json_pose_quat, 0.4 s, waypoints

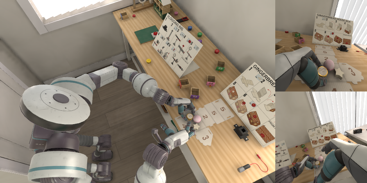R 657 -3 986, 6 75 -66, 100 -7 1, 119, tips 21 -14 152, 30 130 154, 6 130 155. L 788 136 782, 34 -56 -76, -86 -52 0, 24, tips 22 -26 153, 23 -85 155, 9 -56 79. Base. Camera 511 -339 1915, -4 53 -85, 99 -6 -9
{"right": {"position": [0.657, -0.003, 0.986], "rotation": [0.276, -0.665, -0.624, -0.303], "gripper": 0.119, "thumb": [0.021, -0.014, 0.152], "index": [0.030, 0.130, 0.154], "middle": [0.006, 0.130, 0.155]}, "left": {"position": [0.788, 0.136, 0.782], "rotation": [0.171, 0.815, -0.462, 0.305], "gripper": 0.024, "thumb": [0.022, -0.026, 0.153], "index": [0.023, -0.085, 0.155], "middle": [0.009, -0.056, 0.079]}, "base": [0.000, 0.000, 0.000]}

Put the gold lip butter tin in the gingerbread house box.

{"right": {"position": [0.657, -0.003, 0.985]}, "left": {"position": [0.788, 0.136, 0.781], "rotation": [0.171, 0.815, -0.462, 0.304], "gripper": 0.029, "thumb": [0.022, -0.021, 0.153], "index": [0.022, -0.091, 0.155], "middle": [0.009, -0.055, 0.079]}}
